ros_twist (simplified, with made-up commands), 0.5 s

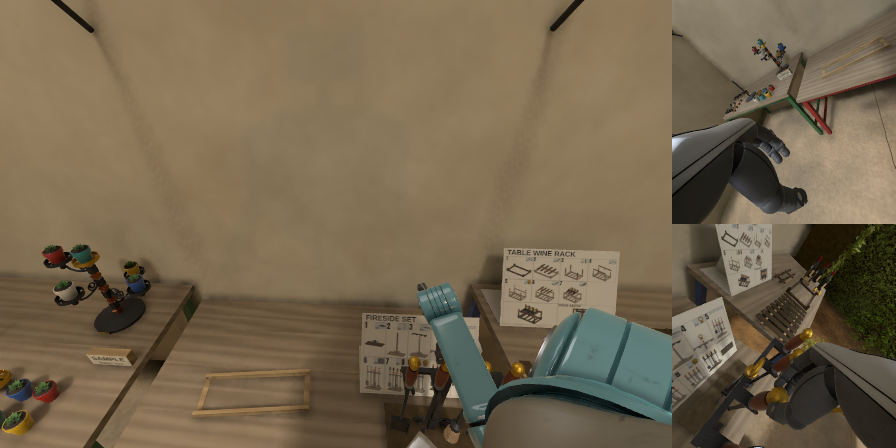R 192 -506 1077, 15 12 -98, -72 -67 -19, 19, tips 15 28 124, 21 63 126, 4 62 125. L 95 419 983, 0 0 -100, -100 0 0, 49, tips 15 -15 124, 21 -79 126, 4 -79 125. Base. Head -41 33. Camera 79 -58 1705, 64 -55 -54, -65 -76 0

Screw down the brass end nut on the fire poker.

right_twist: {linear: {x: -0.001, y: 0.002, z: 0.000}, angular: {x: 0.00, y: 0.01, z: -0.63}}
right_gripper: {position: 0.005}
right_thumb: {thumb_x: 0.000, thumb_y: 0.000, thumb_z: 0.000}
right_index: {index_x: 0.000, index_y: 0.000, index_z: 0.000}
right_middle: {middle_x: 0.000, middle_y: 0.000, middle_z: 0.000}
left_twist: {linear: {x: 0.000, y: 0.000, z: 0.000}, angular: {x: 0.00, y: 0.00, z: 0.00}}
left_gripper: {position: 0.049}
left_thumb: {thumb_x: 0.000, thumb_y: 0.000, thumb_z: 0.000}
left_index: {index_x: 0.000, index_y: 0.000, index_z: 0.000}
left_middle: {middle_x: 0.000, middle_y: 0.000, middle_z: 0.000}
cmd_vel: {linear: {x: 0.000, y: 0.000}, angular: {z: 0.000}}
head: {pan: 0.00, tilt: 0.00}
